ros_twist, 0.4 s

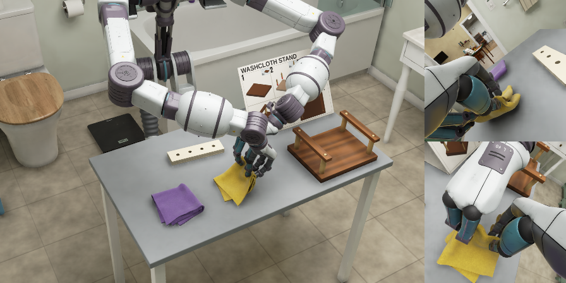R 683 127 890, -4 -34 -94, -15 93 -33, 3, tips 21 44 154, 33 67 155, 9 68 154. L 607 120 892, 13 -31 -94, -16 93 -33, 4, tips 19 -45 153, 33 -70 155, 9 -69 156. Base. Camera 1981 -495 2221, -72 26 -64, 32 95 2

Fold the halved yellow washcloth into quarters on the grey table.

right_twist: {linear: {x: -0.022, y: 0.139, z: -0.076}, angular: {x: 0.11, y: 0.02, z: -0.01}}
right_gripper: {position: 0.000}
right_thumb: {thumb_x: 0.000, thumb_y: 0.000, thumb_z: 0.000}
right_index: {index_x: 0.000, index_y: 0.000, index_z: 0.000}
right_middle: {middle_x: 0.000, middle_y: 0.000, middle_z: 0.000}
left_twist: {linear: {x: -0.023, y: 0.139, z: -0.074}, angular: {x: 0.11, y: 0.03, z: 0.00}}
left_gripper: {position: 0.000}
left_thumb: {thumb_x: 0.000, thumb_y: 0.000, thumb_z: 0.000}
left_index: {index_x: 0.000, index_y: 0.000, index_z: 0.000}
left_middle: {middle_x: 0.000, middle_y: 0.000, middle_z: 0.000}
cmd_vel: {linear: {x: 0.000, y: 0.000}, angular: {z: 0.000}}
